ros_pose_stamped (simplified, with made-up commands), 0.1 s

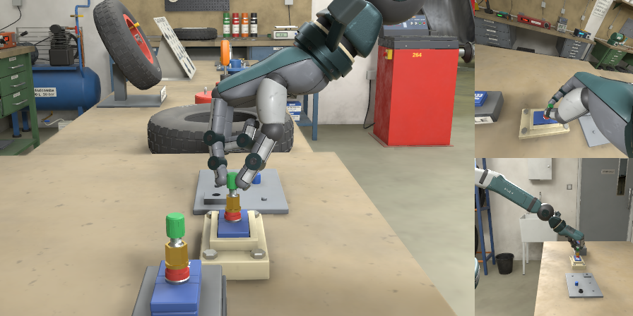R 619 -148 84, 33 29 -90, 67 -74 1, 0, tips 15 36 124, 16 57 125, 7 44 66. Camera 787 335 240, -32 -91 -26, -94 34 -1
pose: {position: {x: 0.6194, y: -0.1478, z: 0.0838}, orientation: {x: -0.909, y: -0.349, z: -0.213, w: 0.076}}
gripper: {position: 0.0000}
thumb: {thumb_x: 0.0148, thumb_y: 0.0356, thumb_z: 0.1238}
index: {index_x: 0.0159, index_y: 0.0573, index_z: 0.1250}
middle: {middle_x: 0.0069, middle_y: 0.0435, middle_z: 0.0663}

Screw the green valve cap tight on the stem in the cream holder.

pose: {position: {x: 0.6184, y: -0.1486, z: 0.0811}, orientation: {x: -0.912, y: -0.300, z: -0.264, w: 0.088}}
thumb: {thumb_x: 0.0168, thumb_y: 0.0454, thumb_z: 0.1204}
index: {index_x: 0.0173, index_y: 0.0486, index_z: 0.1220}
middle: {middle_x: 0.0069, middle_y: 0.0435, middle_z: 0.0639}
